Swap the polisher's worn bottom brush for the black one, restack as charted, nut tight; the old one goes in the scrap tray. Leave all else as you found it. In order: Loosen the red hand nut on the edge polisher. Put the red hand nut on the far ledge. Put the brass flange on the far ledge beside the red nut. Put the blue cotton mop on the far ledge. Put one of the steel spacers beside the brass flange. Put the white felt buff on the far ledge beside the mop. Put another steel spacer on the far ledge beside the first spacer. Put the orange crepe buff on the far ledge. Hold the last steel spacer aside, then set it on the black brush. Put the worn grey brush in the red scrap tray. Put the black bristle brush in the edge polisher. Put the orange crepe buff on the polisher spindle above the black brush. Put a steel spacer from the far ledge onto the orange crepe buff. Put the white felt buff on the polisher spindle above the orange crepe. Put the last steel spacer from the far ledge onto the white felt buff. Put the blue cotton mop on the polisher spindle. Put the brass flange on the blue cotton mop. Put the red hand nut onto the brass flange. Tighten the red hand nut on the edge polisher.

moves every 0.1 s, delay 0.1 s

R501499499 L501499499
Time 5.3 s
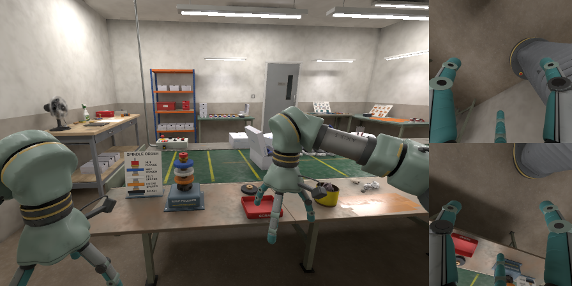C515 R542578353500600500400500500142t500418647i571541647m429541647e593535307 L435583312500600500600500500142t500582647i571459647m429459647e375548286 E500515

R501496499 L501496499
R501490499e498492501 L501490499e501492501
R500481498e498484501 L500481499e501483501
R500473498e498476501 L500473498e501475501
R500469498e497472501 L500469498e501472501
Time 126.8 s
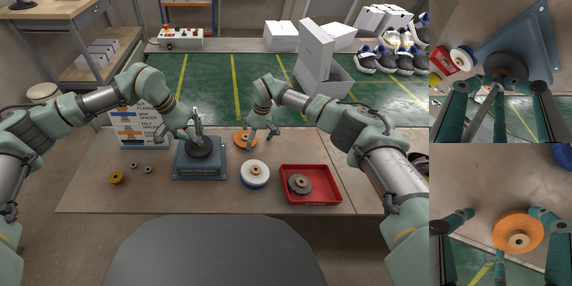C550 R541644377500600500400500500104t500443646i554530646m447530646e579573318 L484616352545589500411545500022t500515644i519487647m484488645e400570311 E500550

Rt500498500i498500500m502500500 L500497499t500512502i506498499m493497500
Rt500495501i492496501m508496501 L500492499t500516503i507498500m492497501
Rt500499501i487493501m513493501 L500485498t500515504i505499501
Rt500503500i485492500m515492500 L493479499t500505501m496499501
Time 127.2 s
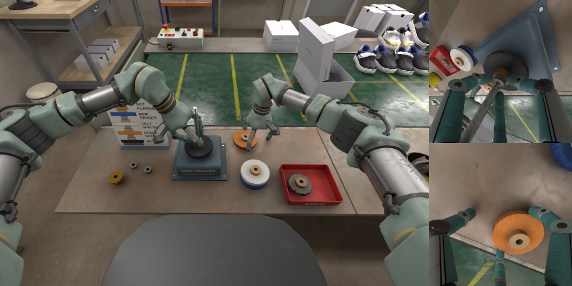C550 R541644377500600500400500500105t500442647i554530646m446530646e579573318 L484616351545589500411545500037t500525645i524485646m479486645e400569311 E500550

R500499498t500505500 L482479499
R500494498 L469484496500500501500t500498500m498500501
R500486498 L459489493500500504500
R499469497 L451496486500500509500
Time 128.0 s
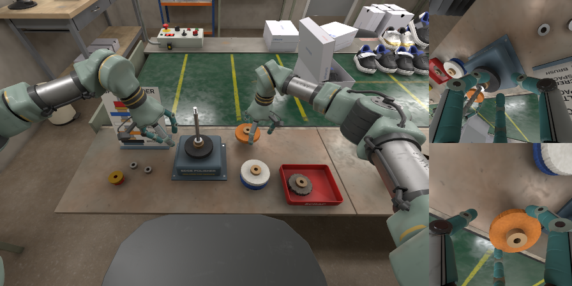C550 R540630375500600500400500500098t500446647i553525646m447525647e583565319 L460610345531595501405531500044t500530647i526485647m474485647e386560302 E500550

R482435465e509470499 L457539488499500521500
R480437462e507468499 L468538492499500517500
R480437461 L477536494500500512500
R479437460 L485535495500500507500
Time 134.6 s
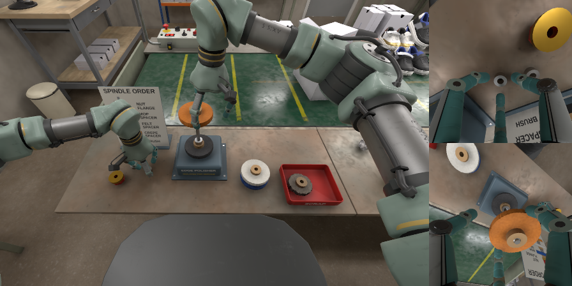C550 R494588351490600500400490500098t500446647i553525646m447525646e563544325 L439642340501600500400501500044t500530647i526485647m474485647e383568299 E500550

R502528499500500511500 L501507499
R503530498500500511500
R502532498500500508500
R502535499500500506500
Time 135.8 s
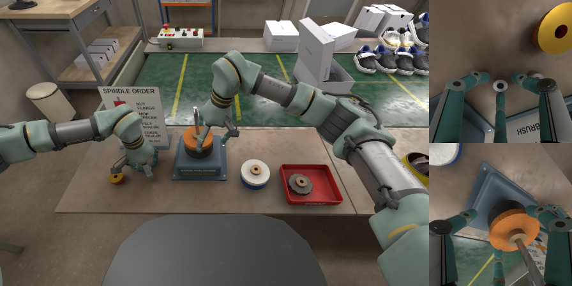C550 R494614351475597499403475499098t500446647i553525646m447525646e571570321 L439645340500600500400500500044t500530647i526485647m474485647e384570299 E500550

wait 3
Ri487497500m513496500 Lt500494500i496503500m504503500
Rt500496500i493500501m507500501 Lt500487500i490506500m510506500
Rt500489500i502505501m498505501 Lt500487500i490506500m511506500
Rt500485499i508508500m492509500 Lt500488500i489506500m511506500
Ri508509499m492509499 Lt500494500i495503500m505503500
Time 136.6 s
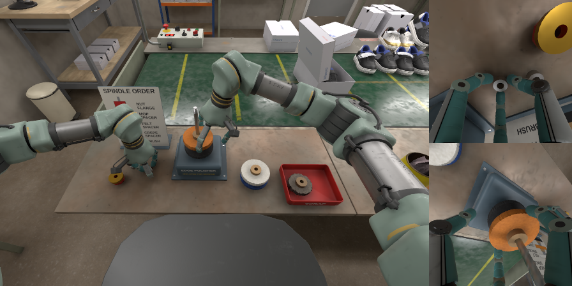C550 R494614351475597499403475500103t500442647i554526647m447526647e571570321 L439645340500600500400500500026t500519647i519489647m481489647e384570299 E500550

Ri506507499m494507499 Lt500497498i496502498m504502498
Ri502503500m498503500 Lt500491494i488507493m511507493
Rt500499500 Lt500485491i481511488m519511488
Lt500483491i479512487m520511487
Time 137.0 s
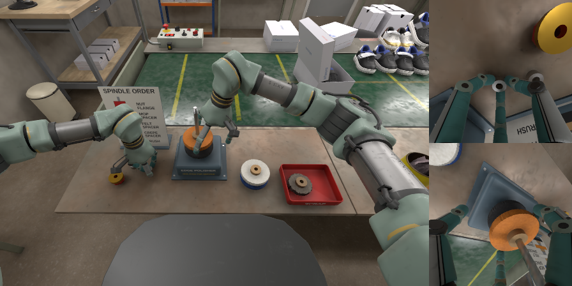C550 R494614351475597499403475500124t500431646i561535646m439535646e571570321 L439645340500600500400500500020t500516647i517490647m484491647e384570299 E500550

R501498498 Lt500484492m520510488
hold
R502498499t500505500i497498500m503498500 L501497500i480512488
R507495499i496498500m504498500 L501490500
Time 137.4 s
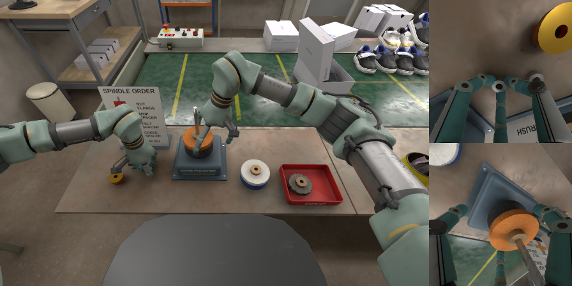C550 R494614351475597499403475499125t500430646i561535647m439535647e571570321 L439645340500600500400500500018t500515646i516491646m485492646e384570299 E500550

R515492499i496498500m504498500 L501479500
R530484498t500501501m503498501 L503459499
R544479496t500507501i490494501m510494501 L505442499
R554477488501500497500t500499500i498499500m502499500 L511429500e504460510
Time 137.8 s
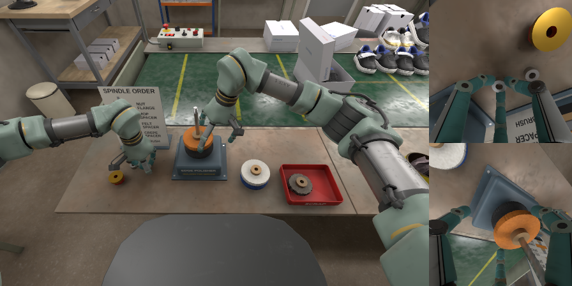C550 R499612351475597499403475500116t500435647i557533647m443533647e576569321 L439639340500600500400500500018t500515646i516491646m485492646e383566299 E500550

R557483478500500493500t500506500i489494500m510494500 L517424501
R553500472500500489500t500497499i504502499m495503499 L523423503
R548518470500500487500 L525424504
R541535471500500487500 L526424504
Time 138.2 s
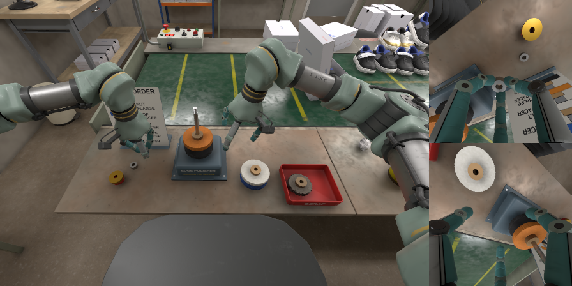C550 R517607346481598500402481499101t500439647i550529647m450529647e591563316 L443614341500600500400500500018t500515646i516491646m485492646e384552302 E500550

R536543473500500488500i503502500 L527425504
R529542478500500490500m499500500 L532427505
R522536483500500492500 L538433507i480513487m520509489
R513527489500499495500 L551448511
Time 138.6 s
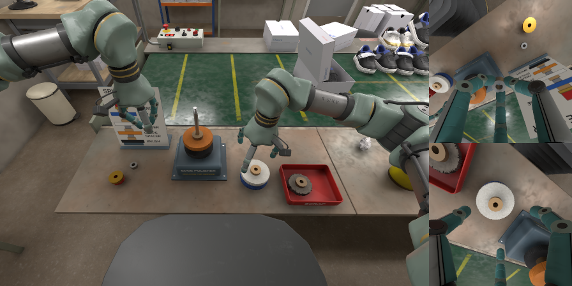C550 R531620336495600500400495500114t500435646i556532647m444533647e599567311 L453588343500600500400500500018t500515646i516491646m485492646e393537308 E500550

R507519494 L561466514
R502510498500500499500 L564482516
L559491515501499500500
L545500511
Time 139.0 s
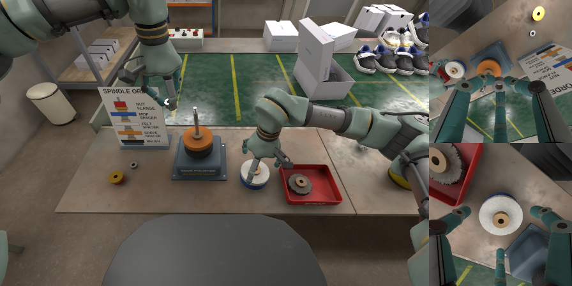C550 R534629334500600500400500499114t500435646i556533647m444532647e600571310 L472574348499600499400499500018t500515646i517491646m485491646e411526316 E500550

L531507506
L516512503
L506513501
L501509500
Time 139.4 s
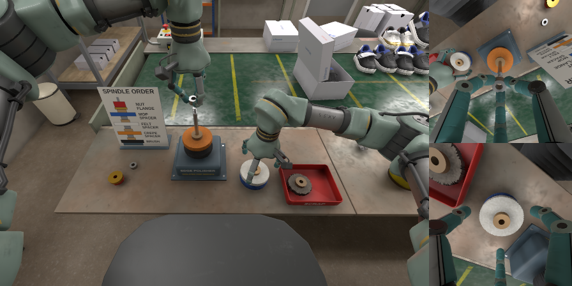C550 R534629334500600500400500499114t500435646i556533647m444532647e600571309 L485575351499600500400499499018t500515646i517491646m485491646e423527320 E500550

hold
hold
hold
hold
L499499498
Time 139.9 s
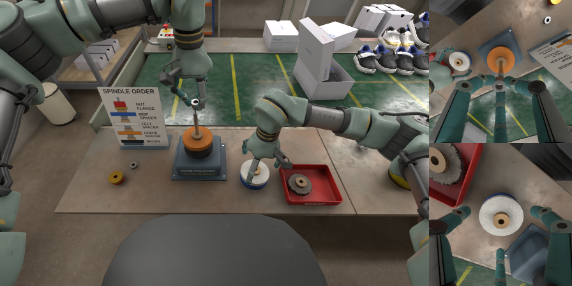C550 R534629334500600500400500499114t500435646i556533647m444532647e600571310 L486578351500600500400500499018t500515646i517491646m485491646e424529320 E500550

R499499499
R498499499
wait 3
L498500498
R499498499 L496501498
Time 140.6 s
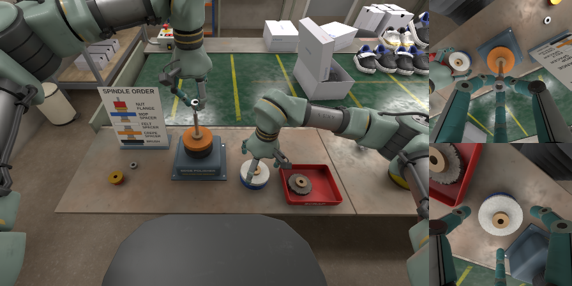C550 R534629334500600500400500499114t500435646i556533647m444532647e600571310 L486578351500600500400500499018t500515646i517491646m485491646e423529320 E500550

L496503499
L497504499
L498505499
L499505498t501485493i478512487m519509490
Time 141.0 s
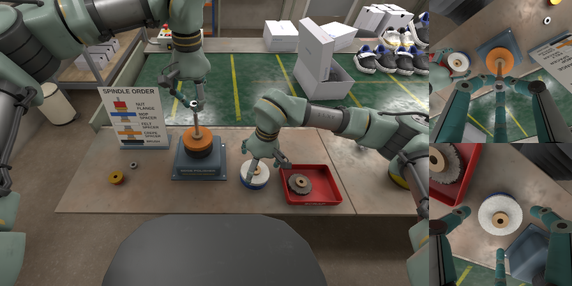C550 R534629334500600500400500499114t500435646i556533647m444532647e600571310 L485579351500600500400500499018t500515646i517491646m485491646e423530320 E500550

hold
L500501499
hold
hold
hold
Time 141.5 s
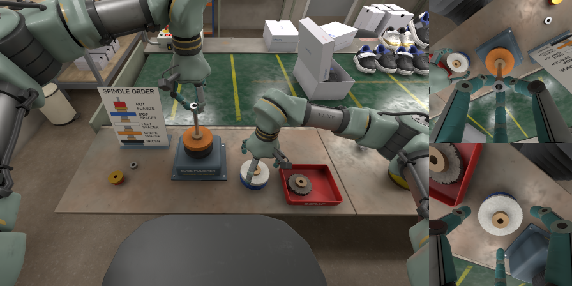C550 R534629334500600500400500499114t500435646i556533647m444532647e600571310 L485581351500600500400500499018t500515646i516490646m485491646e422531320 E500550

hold
hold
L499498498t501486493m520509489
L498498498
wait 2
L499499498
hold
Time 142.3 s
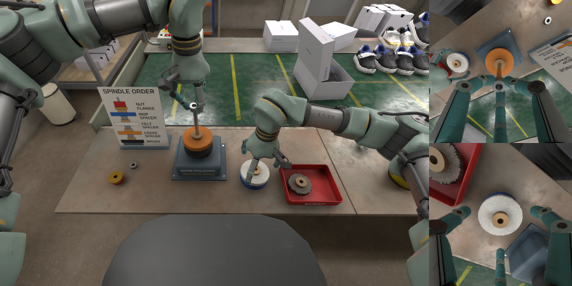C550 R534629334500600500400500499114t500435646i556533647m444532647e600571310 L484581351500600500400500499018t500515646i516490646m485491646e422531320 E500550

hold
L499504499
L500508499t501486493i479514486m520508489
L500510499
L500508498
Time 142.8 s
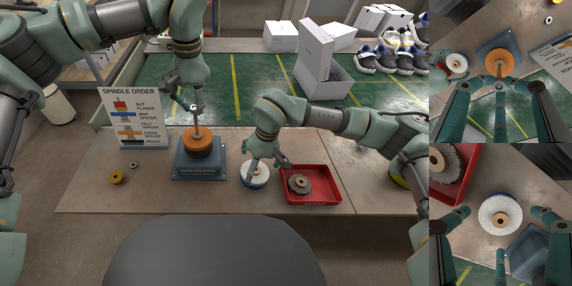C550 R534629334500600500400500499114t500435646i556533647m444532647e600571310 L485583351500600500400500499018t500515646i516491646m485491646e422532320 E500550

L499506498
L499504498
hold
hold
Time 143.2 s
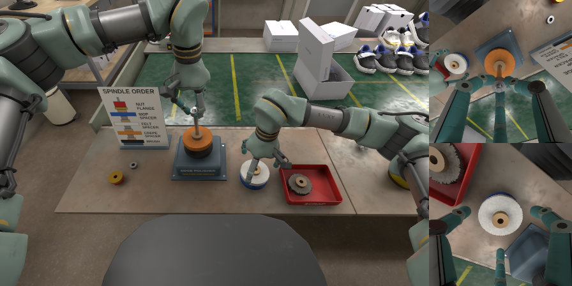C550 R534629334500600500400500499114t500435646i556533647m444532647e600571310 L485585351500600500400500499018t500515646i517491646m485491646e421534321 E500550

hold
R500504498 L499507499
R500510498 L499517499
R501516498 L499530498
R501519498 L499537498
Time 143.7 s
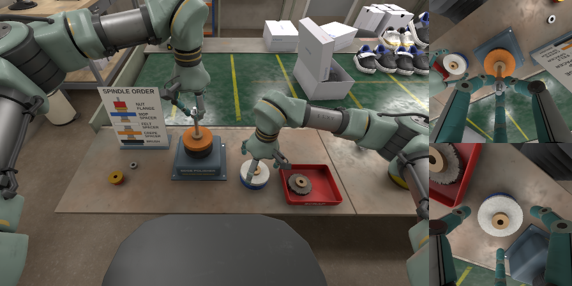C550 R534630334500600500400500499114t500435646i556533647m444532647e600572310 L485588351500600500400500499018t500515646i517491646m485491646e421536321 E500550

R500517499 L500537498
R500513498 L500533498
R500506499 L499524498
R500502498 L499516498t501486493i478512486m519509489
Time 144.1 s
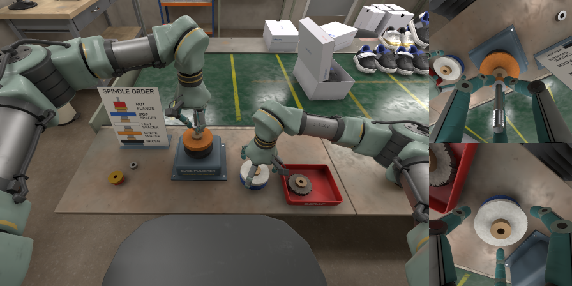C550 R534637333500600500400500499114t500435646i556533647m444532647e600576308 L485601351500600500400500499018t500515646i517491646m485491646e421544322 E500550

hold
hold
hold
L499499499
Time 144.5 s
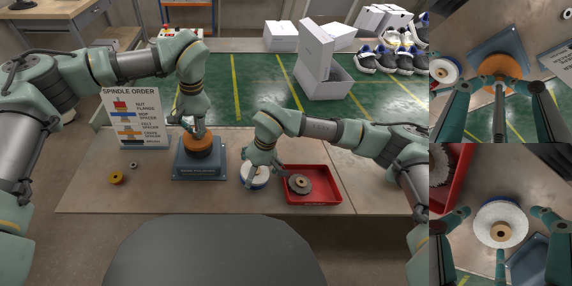C550 R534638333500600500400500499114t500435646i556533647m444532647e600576308 L485605351500600500400500499018t500515646i516490646m485491646e420547322 E500550

hold
Rt500505500i497498500m503498500 Lt501489495i483510490m516507492
Rt500513500i490494500m510494500 Lt500496499i494504498m505502498
Ri490494500m510494500 L499499499500501500500t500501500i501500500m499500500
Ri490494500m510494500 Lt500502500i501499500m498499500
Rt500504500i490494500m510494500 L500499499500500500500t500503499i502499499m498499499
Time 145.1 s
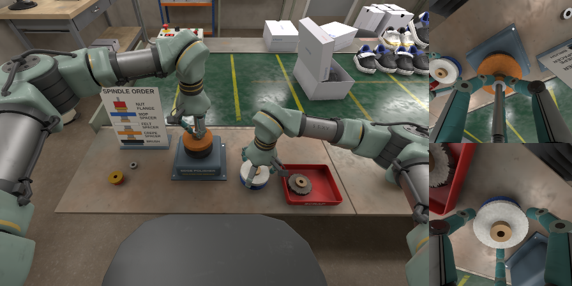C550 R534638333500600500400500499096t500445646i549528647m451528647e600576308 L484605351500600500400500499021t500516647i517490647m484490647e420547322 E500550

Rt500496501i495497500m505498500 Lt500504499i503498499m497498499
Rt500503501i487493499m513493499 L500497498t500512500i510495500m491495500
Rt500512500i479489497m521489497 L499491498i508496500m492496500
Rt500515499i479489497m521489497 L498484499i505498501m494497501
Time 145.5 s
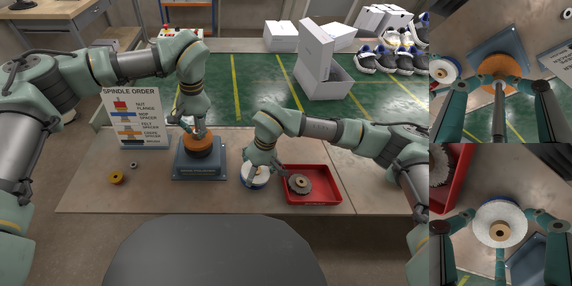C550 R534638333500600500400500499092t500444647i547526647m454526647e600576308 L485605351500600500400500499031t500522646i521487646m480488646e421547322 E500550

Rm520490497 L490480499i501499500
R500497499 L478480498
R499491499m520489497 L459485494
R499480499 L444492488
